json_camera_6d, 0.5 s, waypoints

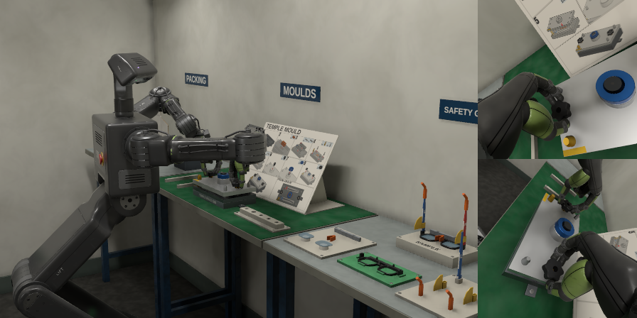R -4 88 2116, 0 98 22, -40 -20 89, 32, tips 13 20 124, 24 68 125, 6 66 124, -10 40 64, -21 39 57. L -111 50 2278, 0 98 19, -75 13 -65, 32, tips 16 -23 124, 24 -70 125, 6 -70 125, -10 -40 64, -21 -39 57. Base. Camera 600, -1 -98 -20
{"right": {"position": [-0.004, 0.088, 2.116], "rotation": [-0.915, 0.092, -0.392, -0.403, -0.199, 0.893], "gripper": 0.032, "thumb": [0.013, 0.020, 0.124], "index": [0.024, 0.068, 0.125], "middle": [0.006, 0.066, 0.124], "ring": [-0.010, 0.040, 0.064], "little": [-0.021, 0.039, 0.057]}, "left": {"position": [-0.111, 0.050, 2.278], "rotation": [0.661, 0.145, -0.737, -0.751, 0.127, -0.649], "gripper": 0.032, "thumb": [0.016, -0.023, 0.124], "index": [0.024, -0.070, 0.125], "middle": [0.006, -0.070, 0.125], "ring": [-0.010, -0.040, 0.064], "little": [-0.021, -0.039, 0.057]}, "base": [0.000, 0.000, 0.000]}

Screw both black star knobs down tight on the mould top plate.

{"right": {"position": [-0.004, 0.088, 2.116], "rotation": [-0.946, -0.067, 0.319, 0.326, -0.209, 0.922], "gripper": 0.017, "thumb": [0.017, 0.036, 0.121], "index": [0.023, 0.062, 0.124], "middle": [0.006, 0.063, 0.123], "ring": [-0.010, 0.040, 0.059], "little": [-0.021, 0.040, 0.053]}, "left": {"position": [-0.111, 0.050, 2.278], "rotation": [-0.021, 0.184, -0.983, -1.000, 0.001, 0.022], "gripper": 0.017, "thumb": [0.016, -0.038, 0.121], "index": [0.023, -0.063, 0.124], "middle": [0.006, -0.061, 0.122], "ring": [-0.010, -0.040, 0.060], "little": [-0.020, -0.040, 0.054]}, "base": [0.000, 0.000, 0.001]}
